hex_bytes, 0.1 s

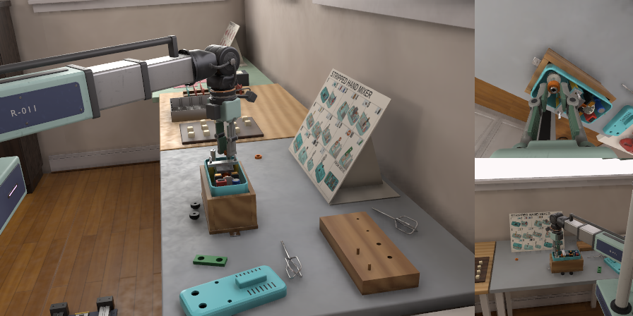R -50 418 1149, 0 100 0, 70 0 -72, 22. Base. Camera 562, -2 36 93, 100 5 0

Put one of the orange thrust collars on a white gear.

800800824800800800DA8800800800
